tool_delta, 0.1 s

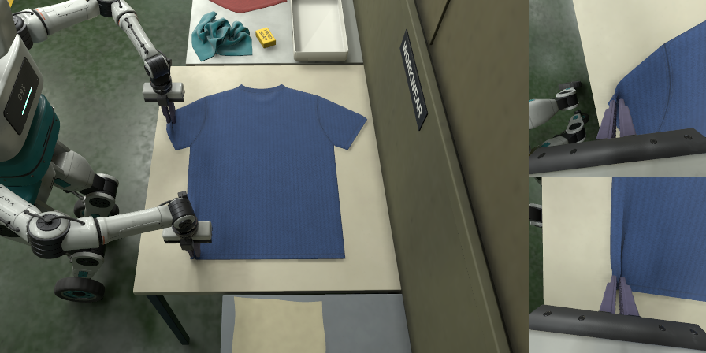R -209 1296 525, 1 100 0, 100 -1 1, 8. L -333 1296 1030, 0 100 0, 100 0 1, 7. Base. Camera 1310, 0 85 52, 100 0 0

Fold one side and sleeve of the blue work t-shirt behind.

R499502504500500501497 L500502503500500500497 B500500500
